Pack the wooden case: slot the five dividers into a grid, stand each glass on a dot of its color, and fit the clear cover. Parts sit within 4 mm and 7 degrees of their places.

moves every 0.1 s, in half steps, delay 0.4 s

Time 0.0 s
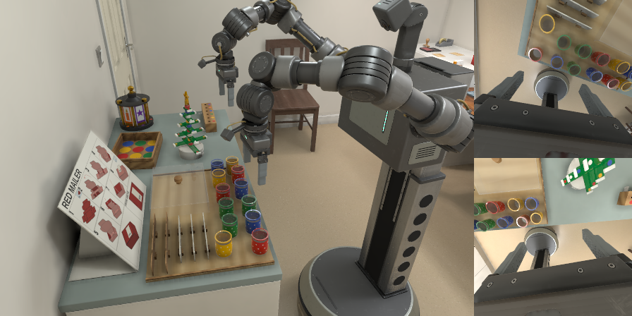C531 R490630565500600500469500595110e536554608 L513643459500600500469500595110e571565436

hold
R500496500 L500496500
R500484500e500484500 L500484500e500484500
R500468500e500468500 L500468500e500468500
R502452500e500454500 L502454500e500454500
R502444500e502450498 L502444500e502450502
R502444500e502448498 L502444500e502448502
R500448500e502450498 L500446500e502450502
R500454500e500454500 L500454500e500454500
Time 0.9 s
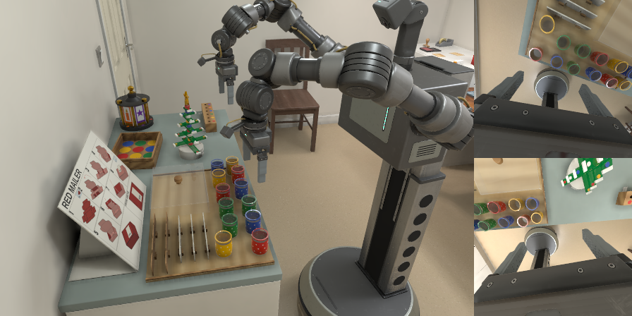C531 R490627565500600500469500595110e536551608 L513639459500600500469500595110e571562436

R500452500e500454500 L500452500e500454500
R500456500e500454500 L500456500e500454500
R500456500e500456500 L500458500e500456500
R500454498e500456500 L500456500e500456500
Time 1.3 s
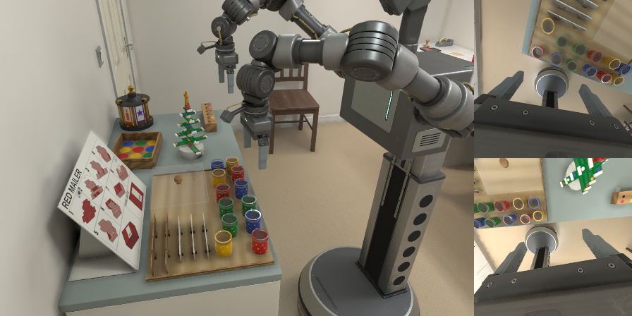C531 R490617565500600500469500595110e537541608 L513629459500600500469500595110e572552437

R502456498e500456500 L500456500e500456500
R500464500e498460502 L500462500e499460496
R500478500e495472503 L502478500e497472495
R500492500
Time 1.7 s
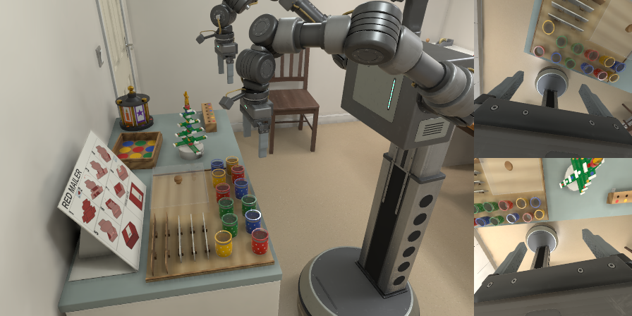C531 R490608565500600500469500595110e537532608 L513620459500600500469500595110e572543437

hold
hold
hold
hold
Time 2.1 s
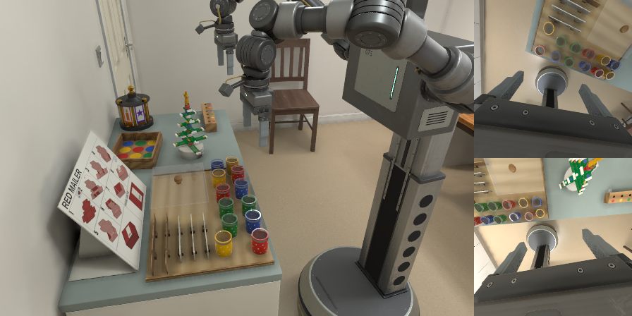C531 R490600565500600500469500595110e536524608 L513612459500600500469500595110e571535436

hold
B500500494
B500500484
B500500470
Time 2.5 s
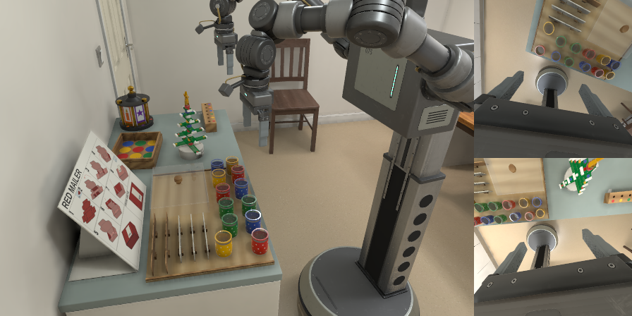C531 R490601565500600500469500595110e536524608 L513613459500600500469500595110e571535436

R499500506 L497500506 B500500458
R501500508 B500500447
R501500508 B500500439
L502498504 B500500431
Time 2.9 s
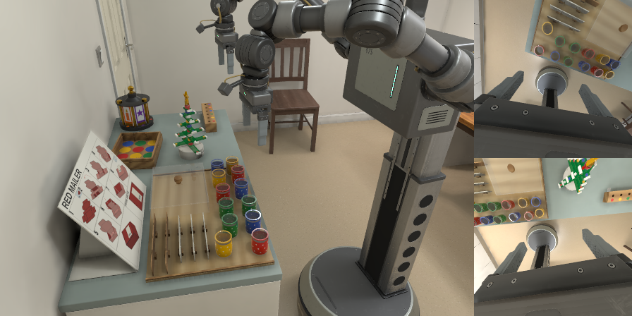C531 R491600567500600500470500596110e538524610 L512613461500600500471500596110e570535437

R502498502 B500500425
B500500420
B500500418
L500498502 B500500416
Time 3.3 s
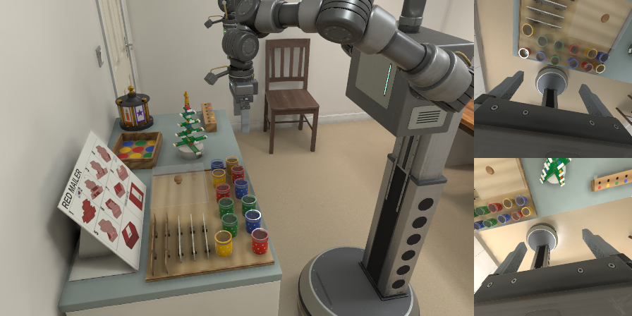C531 R497601590500600500484500599110e550524624 L503613481500600500485500599110e557535449

R502500501 B500500418
B500500423
B500500429
B500500434
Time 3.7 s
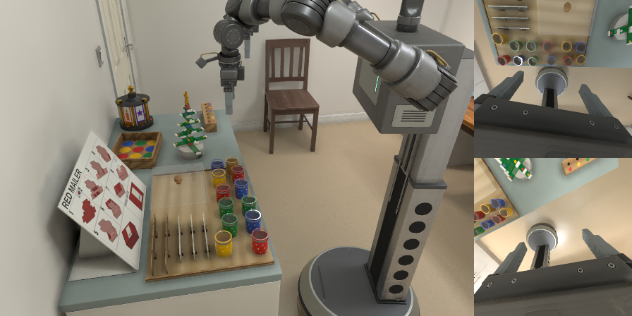C531 R514600621500600500506500600110e573524643 L495613513500600500507500600110e541535471

L500500496 B500500443
R498498497 L500500496 B500500453
B500500466
R497500495 B500500478
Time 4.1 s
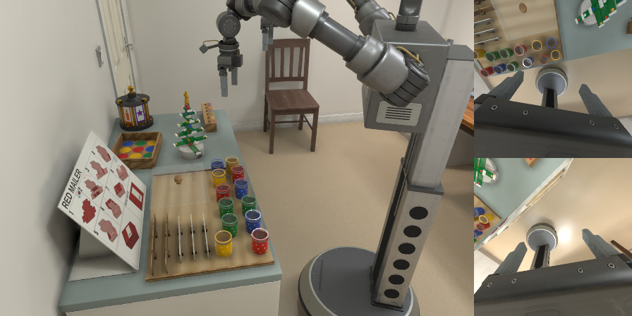C531 R537601648500600500528500596110e599524656 L495613548500600500529500596110e530535496

L498500494 B500500490
R495498493 L497500492 B505500498
B516500501
B529500501
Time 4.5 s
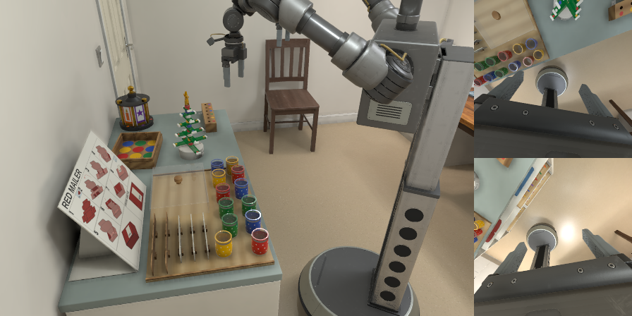C531 R554600662500600500542501591110e617524661 L499613568500600500542500591110e526535512

R492506506 B541500500
B550500500
B559500500
B564500501
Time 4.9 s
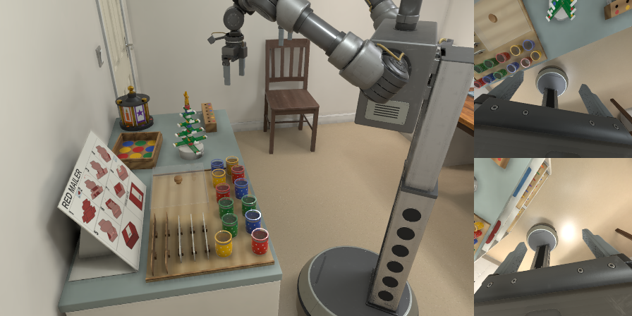C531 R555600663500600500543500590110e617524663 L498612570500600500543500590110e523535514

B565500501
B565500501
B562500500
B555500500
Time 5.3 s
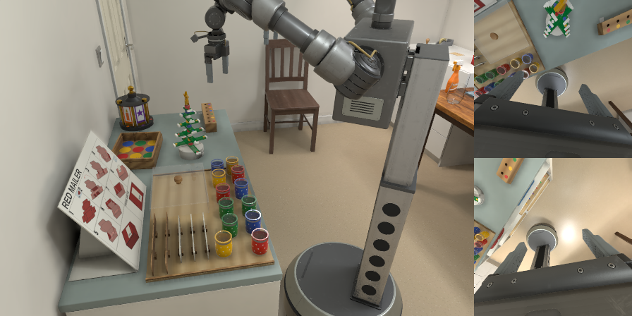C531 R537601672500600500543500590110e599524671 L479612579500600500543500590110e506535523

B547500500
B537500500
B525500500
B512500501
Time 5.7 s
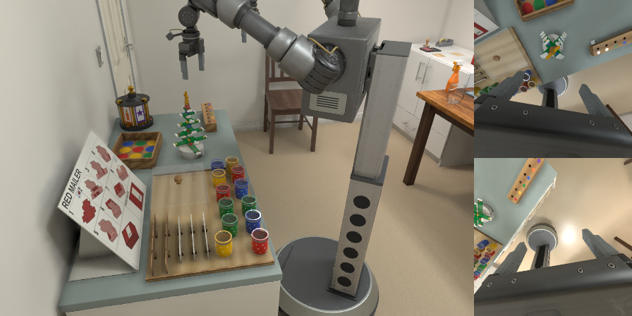C531 R512601683500600500543500590110e575524683 L455613590500600500543500590110e482535534

B503500503
B499500508
B499500516
B500500525
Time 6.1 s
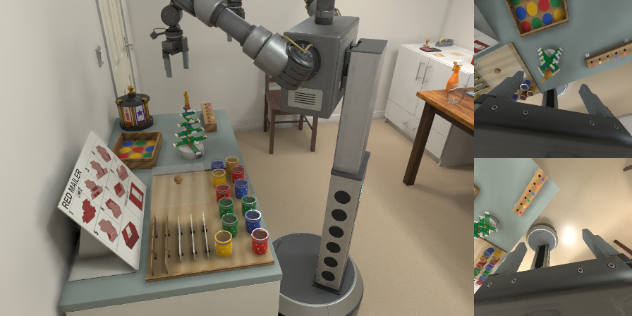C531 R497601691500600500543500590110e561524689 L440613598501600500543500590110e467535541

R492502498 B500500532
L493504497 B500500539
B500500546
B500500552
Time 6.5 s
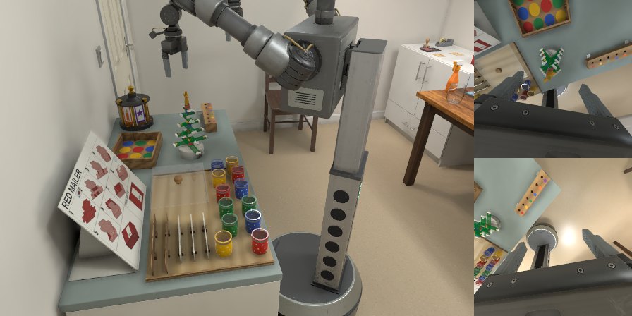C531 R495600689500600500541500591110e557524689 L440612595500600500541500591110e467535539

R503496496 L503496496 B500500557
L501498497 B500500563
B500500569
B500500573
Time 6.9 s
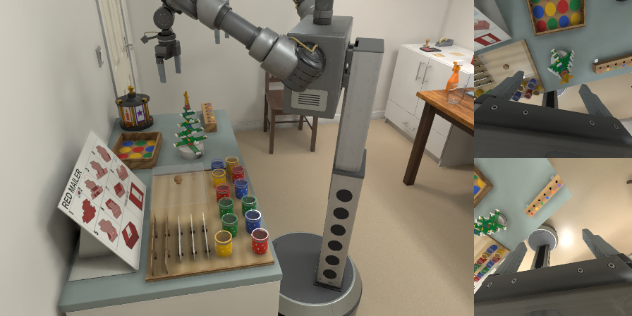C531 R481601678500600500531500595110e543524685 L436613579500600500531500595110e470535526

R499500498 B500500578
B500500582
L504498497 B500500584
R502498498 B500500586
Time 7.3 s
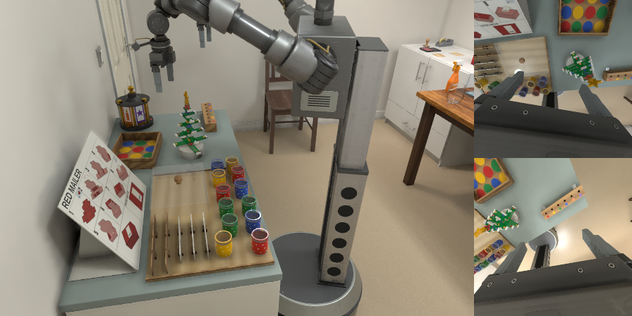C531 R462600658500600500514500599110e522524676 L436613552500600500514500599110e478535506

L502500498 B500500589
B500500590
R502500498 B500500591
B500500589
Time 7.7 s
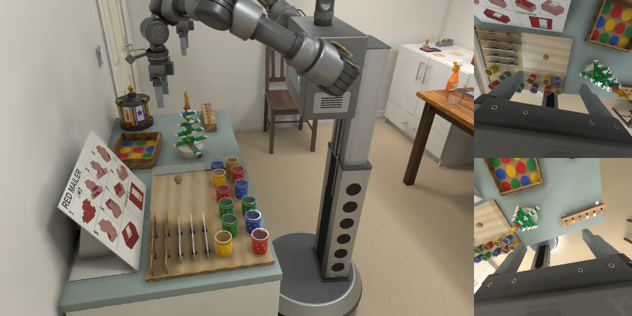C531 R443600627500600500491500600110e497524658 L441613518500600500491500600110e493535483

B500500590
B500500587
B500500584
B500500581
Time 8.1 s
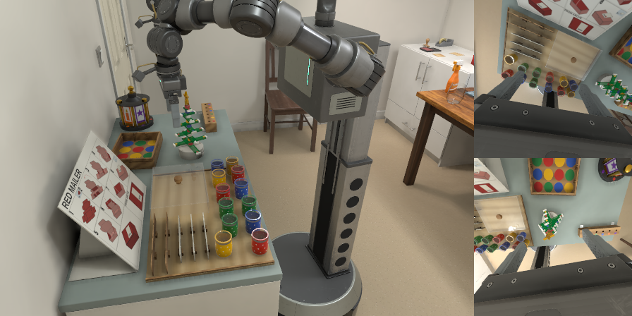C531 R430601589500600500466500594110e475524632 L457613483500600500467500594110e515535462

B500500579
B500500573
R501498503 L501498503 B500500569
B500500564
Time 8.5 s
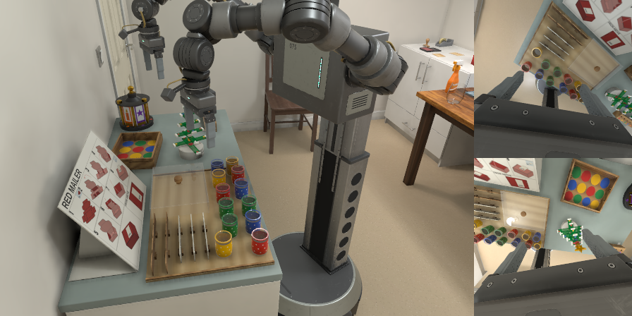C531 R428601549500600500444500583110e461524603 L480613453500600500444500583110e542535447

B500500559
L499500502 B500500553
R499500502 B500500546
R499500501 L499500501 B500500538
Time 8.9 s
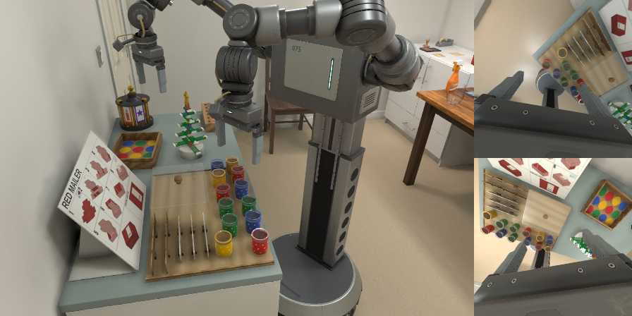C531 R434600516500600500428500569110e455524575 L505613433500600500428500569110e567535441

R499500504 B500500531
L497498503 B500500524
R498500504 B500500517
L497500503 B500500509
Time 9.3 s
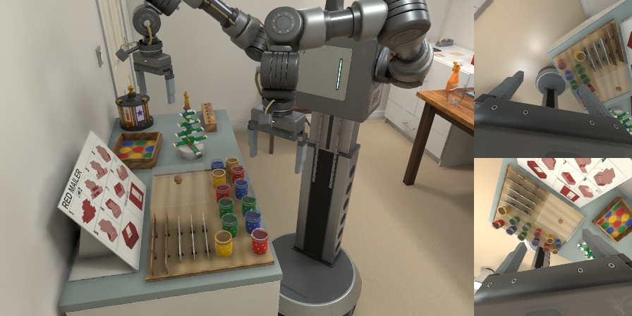C531 R443600493500600500418500557110e454524555 L525613422500600500418500557110e585535439

L498500501
R498500501
hold
hold
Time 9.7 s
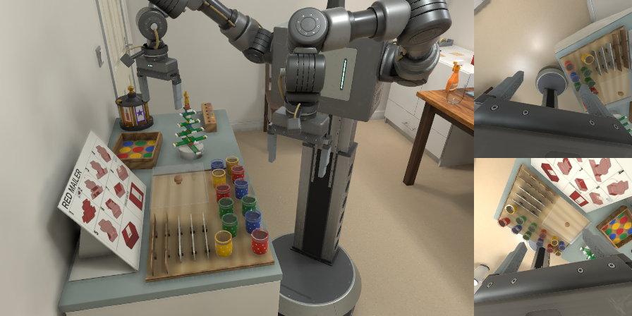C531 R448600483500600500414500551110e454524546 L536613418500600500414500551110e594535440

hold
hold
E492505
E471518
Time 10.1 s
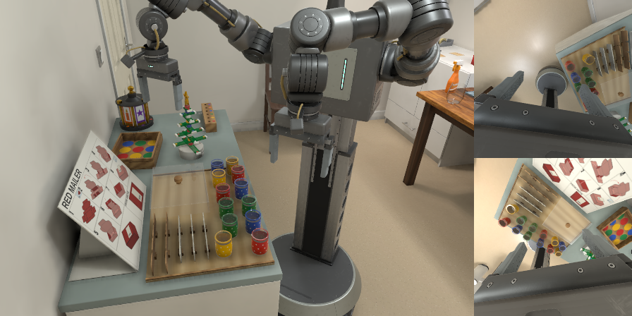C531 R448600483500600500414500550110e454524545 L536613418500600500414500551110e595535440

E447533
E435540
E444534
hold
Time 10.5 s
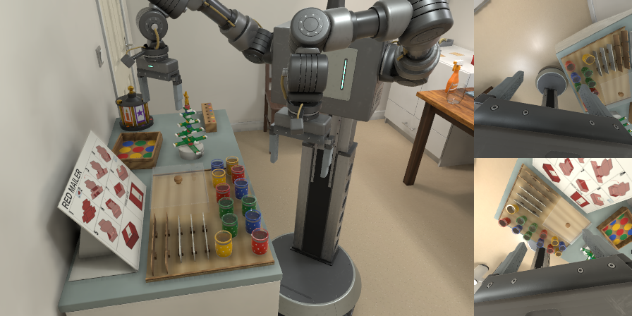C531 R448600483500600500414500550110e454524545 L536613418500600500414500551110e595535440

hold
hold
hold
hold
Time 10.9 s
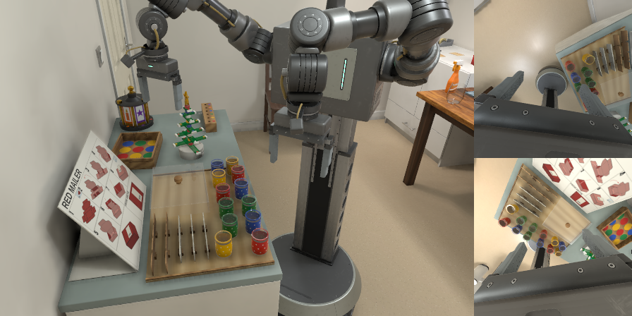C531 R448600483500600500414500550110e454524545 L536613418500600500414500551110e595535440

hold
R500502500500500500460 L503500499
R501512496500496500460 L513500502
R501528488500492500460 L531502504500502500500
R498556477500484500460 L559504508500504500500
R497580465500478500460 L587506510500508500500e591476479
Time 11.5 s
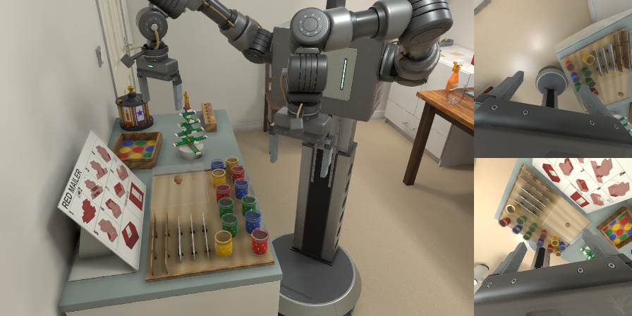C531 R448600483500600500414500550110e454524545 L536613418500600500414500551110e595535440

R497600457500474500460 L609508512500508500500e610472482
R496606455500472500460e483568446 L617508515500508500500e616480483
R495610456499470502473e483578446 L619508516502508501500e619496483
R495612453499468502500e484588444 L616506517502510501500
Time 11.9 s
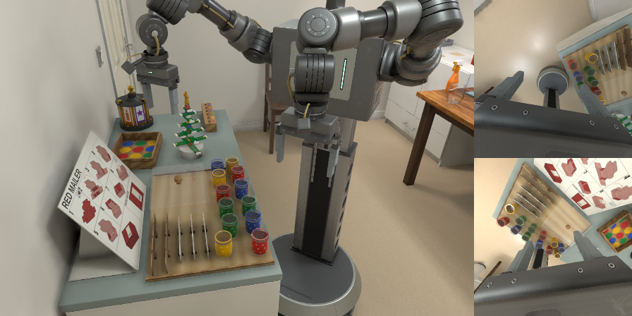C531 R448606481500600500411500546072e453527543 L541613419500600500414500552110e601534437

R495612453499468502500e493588442 L617508515501510498500
R495610453498470499500e496590447 L617508515501508498500
R494610455498470499500e504590447 L620508514501508498500
R494610455497470501500e509596446 L619508516501508498500
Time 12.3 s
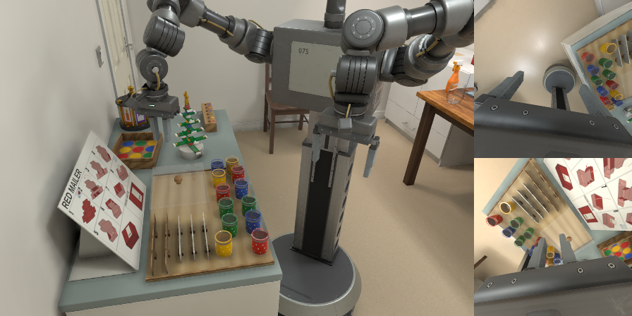C531 R447626472500600501404500528020e450539532 L564615422499600500418500557110e624531433

R495606453499470502500e521588447 L610506515500508500500
R494610455499470502500e528596447 L601508514501508498500
R495608461499474502500 L577506510501506498500
R496600466500480500500 L549504506501504498500
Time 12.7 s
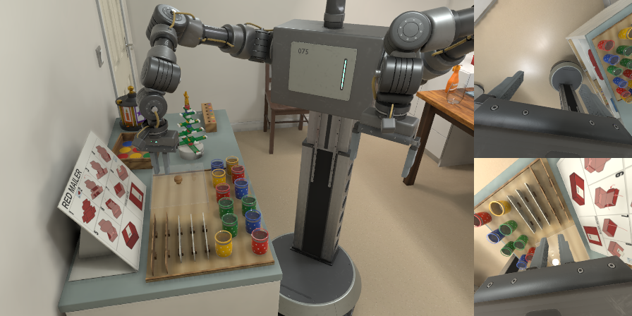C531 R446649463501600501400501507020e450557521 L587617425500600500421500562110e647532433

R495572478500488500500e525568473 L522500503
R497550491497494501500e513550487 Le506500502
R497524498497498501500
hold
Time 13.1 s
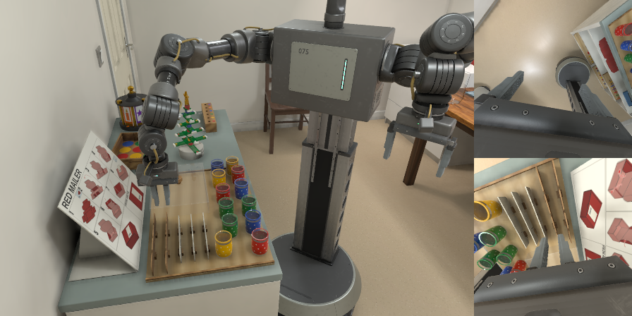C531 R445670454500600501401500487020e455576510 L607618427499600500425499566110e667536437

hold
hold
hold
hold
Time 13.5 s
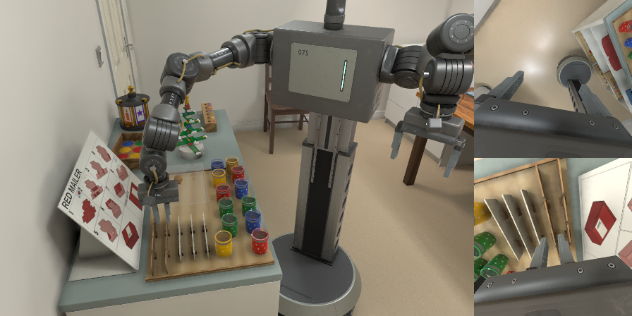C531 R445681451500600500402500482020e458586507 L610618427500600500425500566110e670537438

R501510503
R502522504
R504538505502502501500
R502550504
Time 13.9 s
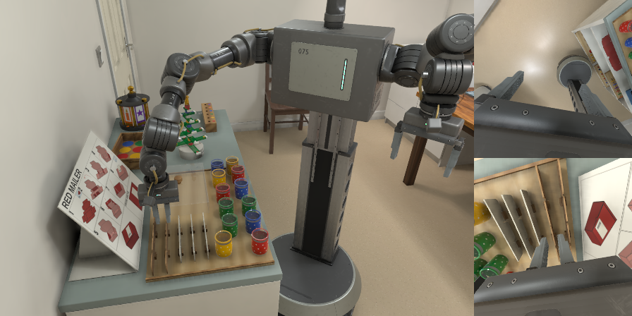C531 R445682451500600500402500481020e458586506 L610618428500600500425500566110e669537438

R502558504
R501558503500500500494
R500546500
R500532500499500502480
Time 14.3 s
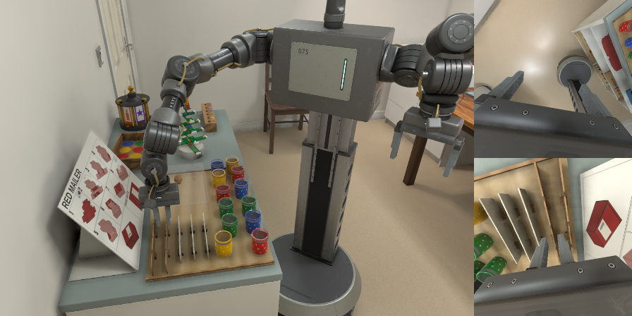C531 R445685452500600500402500482020e459589506 L610618428500600500425500566110e669537438

R500518500
hold
R500506500
hold
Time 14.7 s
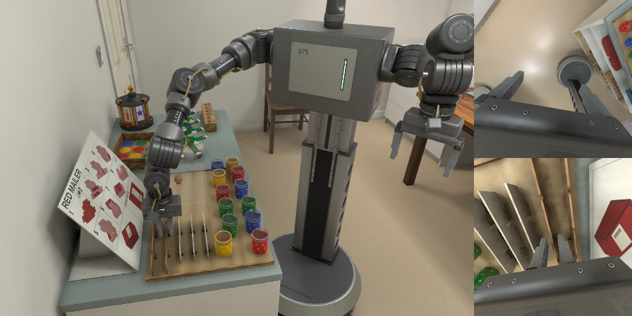C531 R445696452500600501402500482019e462598504 L610618428500600500425500566110e669537438

hold
R499492502
R499476502
R498448499
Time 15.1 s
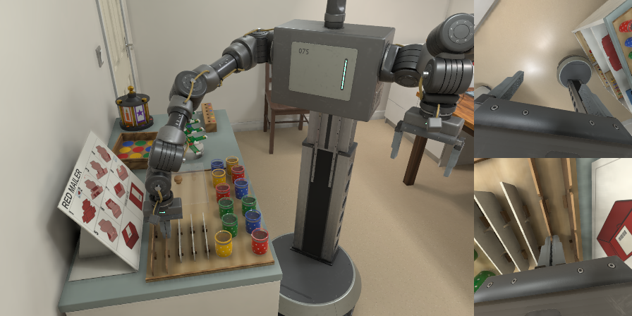C531 R445698452499600500402499482002e463599504 L610618428500600500425500566110e669537438

R500424500
R499402504
R497394515501500498500e467416524
R486408543
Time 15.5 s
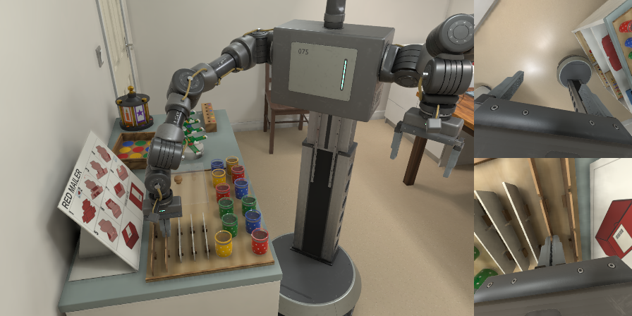C531 R445695452499600500402499482002e462597505 L610618427500600500425500566110e669537438

R475436577501502498500
R465468604
R461488613498504499500
R461498618
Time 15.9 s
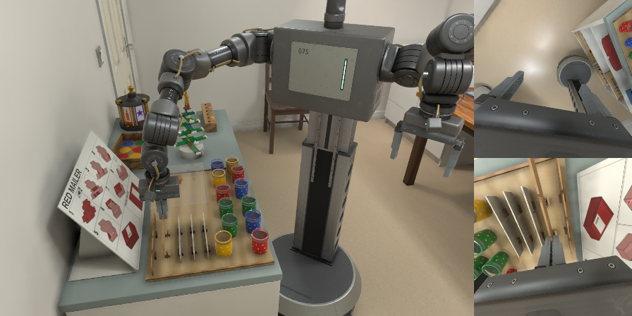C531 R445676454499600500402499482002e456584509 L610618428500600500425500566110e669537438

R464500616e443490608
R465500611501502498500e453486608
R464500613
R463500614500504500500
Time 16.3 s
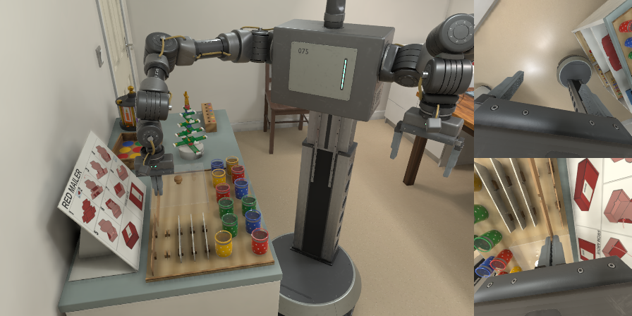C531 R438670474499600500401499484002e442575526 L610618428500600500425500566110e669537438

R462500616
R462500616
R463500614501502498500
R464500613500504500500e494502611
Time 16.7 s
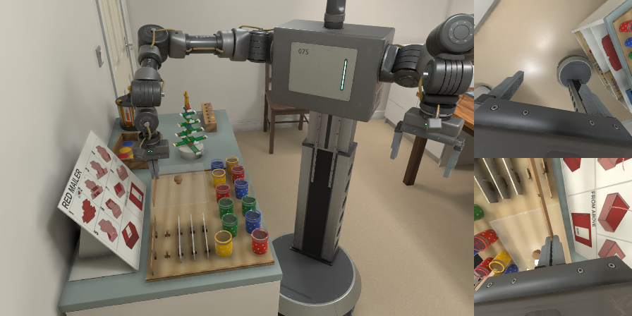C531 R431670496500600499401500485002e431573548 L610618427500600500425500566110e669537438

R464498613 L501500498
R462498612500502500500
R458500614500502500500
R454502609500502500500
